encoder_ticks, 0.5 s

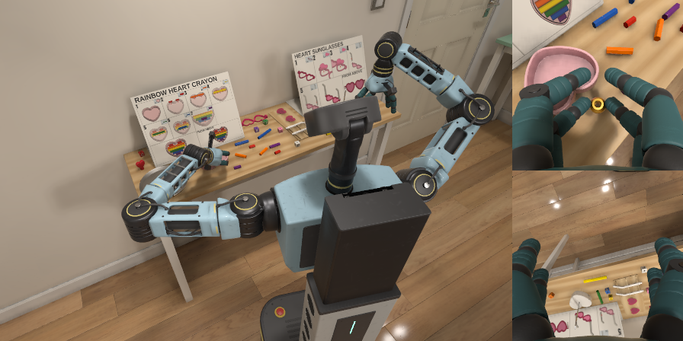R joints 135 56 -97 99 121 -115 -41, 394 -262 296, 0 0 -100, 0 100 0, 112, tips 19 -66 131, 19 66 131, -19 66 131, -19 -66 131. L joints 86 85 -91 120 -101 36 -80, 532 273 79, 67 -38 -64, -49 -87 0, 13, tips 19 15 131, 19 -15 131, -19 -15 132, -19 16 132. Torso joints 545. Base. Camera -477 295 923, 72 -12 -68, -19 -98 -4
3582,2688,945,3179,3426,737,1578,112,19,-66,131,19,66,131,-19,66,131,-19,-66,131,3023,3019,1009,3418,903,2455,1137,13,19,15,131,19,-15,131,-19,-15,132,-19,16,132,545,0,0,2048

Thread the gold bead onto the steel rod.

3584,2689,943,3179,3426,738,1577,112,19,-66,131,19,66,131,-19,66,131,-19,-66,131,3132,2773,1011,3436,719,2623,1501,13,19,15,131,19,-15,131,-19,-11,130,-19,11,130,545,0,0,2048
